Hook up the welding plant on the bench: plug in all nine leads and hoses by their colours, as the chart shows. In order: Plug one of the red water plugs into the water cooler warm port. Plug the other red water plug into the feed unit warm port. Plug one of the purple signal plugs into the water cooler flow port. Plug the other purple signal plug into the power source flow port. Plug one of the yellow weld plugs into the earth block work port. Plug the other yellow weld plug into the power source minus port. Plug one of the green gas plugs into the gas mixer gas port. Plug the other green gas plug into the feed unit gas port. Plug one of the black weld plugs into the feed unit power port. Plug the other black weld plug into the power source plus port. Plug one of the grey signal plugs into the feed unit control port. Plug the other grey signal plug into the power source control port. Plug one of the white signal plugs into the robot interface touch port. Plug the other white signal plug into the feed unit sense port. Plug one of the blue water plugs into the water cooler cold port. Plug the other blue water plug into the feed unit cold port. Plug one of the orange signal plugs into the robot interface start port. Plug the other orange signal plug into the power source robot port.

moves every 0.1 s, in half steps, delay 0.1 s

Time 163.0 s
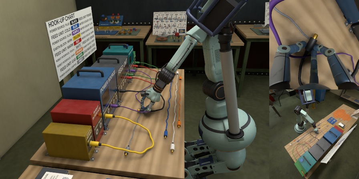C528 R510677527451587509496488599015t500468647i506503649m493503649e600564546

Rt500513496i481490487m518490488
Rt500525489i468482473m531483474
Rt500529488i465481469m534481470
Rt500523491i470484476m529485477
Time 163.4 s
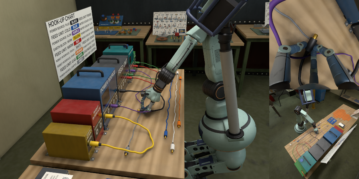C528 R510678527451587509496488599011t500470646i505501648m495501647e600564546

R500496500
R498478501
R498456501m529485476
R499434503
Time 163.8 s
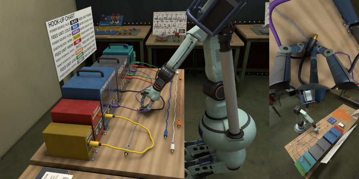C528 R510673527451587509496488599011t500470646i505502648m495501648e603564547

R494420506500502500500
R475418517500508500500t500524490i469483473m531484474
R454428532502514499500t500527488i466482469m534482470
R434454546503520498500t500530486i464480465m536481466
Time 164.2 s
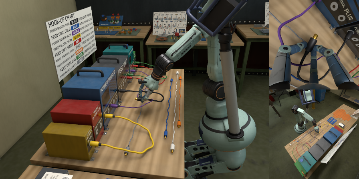C528 R505656531452587512502487599011t500470646i504501648m495501648e609563548

R424486552504524500500t500531485i463479463m537480464
R427520545503520501500
R435542536503514501500
R451544524503508501500
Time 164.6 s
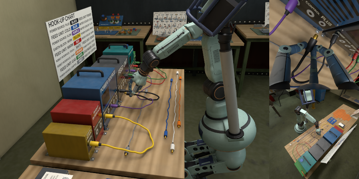C528 R489658541455587520516486598010t500470646i504501648m495501648e594565544

R465536511
R483518503
R496506500501500502500
Rt500528487i465481467m535482468
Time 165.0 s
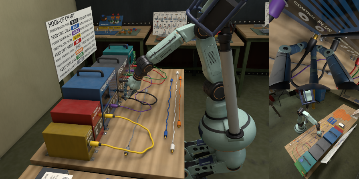C528 R484663542455587522518485597010t500470646i504501648m495501648e588567543

Rt500522491i471484476m529485476
hold
hold
hold
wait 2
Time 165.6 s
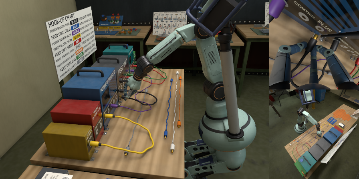C528 R484663542454586522518485597011t500470646i504502648m494501648e588567543

hold
hold
hold
hold
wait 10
